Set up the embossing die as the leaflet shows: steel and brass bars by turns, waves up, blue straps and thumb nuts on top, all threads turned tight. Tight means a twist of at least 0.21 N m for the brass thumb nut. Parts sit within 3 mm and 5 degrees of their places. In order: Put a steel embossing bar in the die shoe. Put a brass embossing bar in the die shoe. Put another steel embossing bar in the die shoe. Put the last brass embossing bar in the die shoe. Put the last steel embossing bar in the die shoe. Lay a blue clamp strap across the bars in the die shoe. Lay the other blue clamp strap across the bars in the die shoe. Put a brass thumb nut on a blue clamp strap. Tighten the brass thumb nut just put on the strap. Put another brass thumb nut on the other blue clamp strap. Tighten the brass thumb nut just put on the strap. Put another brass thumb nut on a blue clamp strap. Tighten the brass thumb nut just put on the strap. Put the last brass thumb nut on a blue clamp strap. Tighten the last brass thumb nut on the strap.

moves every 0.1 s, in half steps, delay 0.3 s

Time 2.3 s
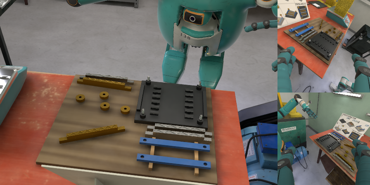C539 R495599550555532423425476438126t500425646i512574647m488574647e436650606 L595622465416551482463472589126t500575645i512426647m488426647e687642511

hold
B505498497
B516495489
B531490479
B543485471
B550482466
B551481466
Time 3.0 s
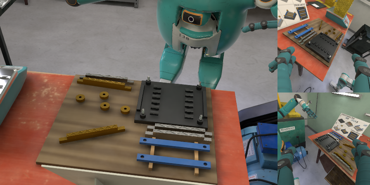C539 R492599549553532421424476440126t500425646i512574647m488574647e434650605 L590622461416551483465472590126t500575645i512426647m488426647e685642507

B545484470
B534488477
B519493487
hold
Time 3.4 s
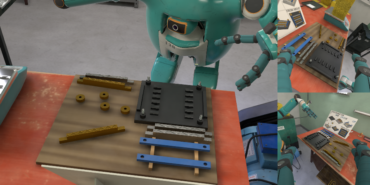C539 R474599537545532416418476447126t500425646i512574647m488574647e424650600 L563622440415552492474472592126t500575645i512426647m488426647e664642479

hold
hold
hold
hold
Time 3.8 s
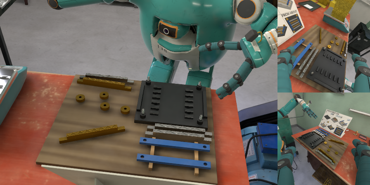C539 R468599534542532415417476450126t500425646i512574647m488574647e418650598 L554622434414552495478472593126t500575645i512426647m488426647e652642465

hold
hold
hold
hold
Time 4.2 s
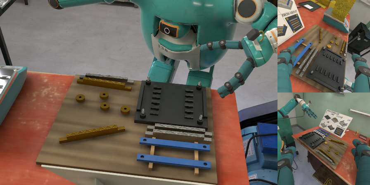C539 R469599534542532415417476450126t500425646i512574647m488574647e419650599 L554622435414551495477472593126t500575645i512426647m488426647e653642466

L493502503t500492500i500508500m500508500
L486502507t500488500i500512500m500512500
L474504515t500489500i500511500m500511500
L463506523498500498500t500491500i500511500m500511500
L451510529497502495500t500493500i500511500m500511500
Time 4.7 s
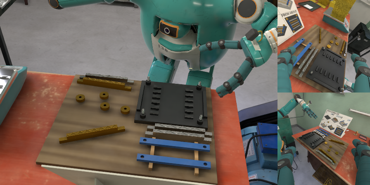C539 R469599534542532415417476450126t500425646i512574647m488574647e419650599 L553623435414551495477472593123t500571646i512431647m488431647e653642466

L444514533496504491500t500494500i500511500m500511500
L442516535497506487500t500494500i500511500m500511500
L444518535493506482500t500494500i500511500m500511500
L445520538492508480500t500493500i500511500m500511500
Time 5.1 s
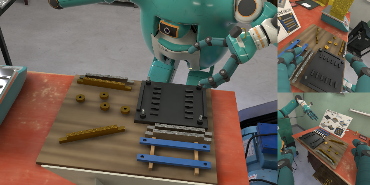C539 R469599534542532415417476450126t500425646i512574647m488574647e419650599 L544624440416554495478474594097t500559646i512445647m488445647e650640463

L445518538492508478500t500492500i500511500m500511500
L446518536492508478500t500491500i500512500m500512500
L446518536492510478500t500491500i500512500m500512500
L446518536494510478500t500491500i500512500m500512500
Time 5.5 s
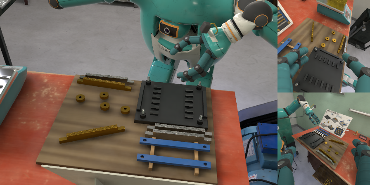C539 R469599534542532415417476450126t500425646i512574647m488574647e419650599 L532629448424565496479482596077t500551646i512458647m488458647e640634455

L446518536494510478500t500491500i500511500m500511500
L446518536494512478500t500489500i500506500m500506500
L446516536494512478500t500488500i500504500m500504500
L448516536494510478500t500487500
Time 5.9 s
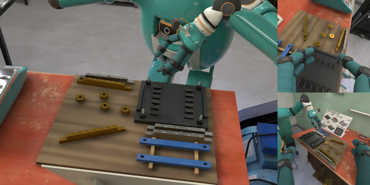C539 R469599534542532415417476450126t500425646i512574647m488574647e419650599 L520633456436577497484490598052t500541646i512471647m488471647e622629446

L448516536494510478500t500494498i500506498m500506498
L448514536496512479500t500496500i500501500m500501500
L450516537496512479500t500498500
L457524532496512479500
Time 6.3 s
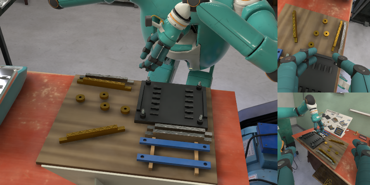C539 R469599534542532415417476450126t500425646i512574647m488574647e419650599 L508637464449586499491496600033t500527646i512477647m488477647e602624442

L466532526498514479500i500499500m500499500
L480544516498514479500
L492552511498512481500
L501556506497510483500
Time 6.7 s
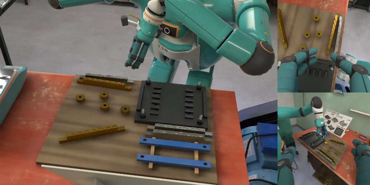C539 R469599534542532415417476450126t500425646i512574647m488574647e419650599 L498642472465594500500500600029t500524646i512478647m488478647e583619444

L505552503499508485500
L506540501500506490500
L504528499501504494500
L502514500
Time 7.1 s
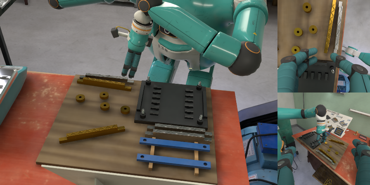C539 R469599534542532415417476450126t500425646i512574647m488574647e419650599 L497654474479598501509501600029t500524646i512477647m488477647e575621446

hold
L500500500
hold
L500502500
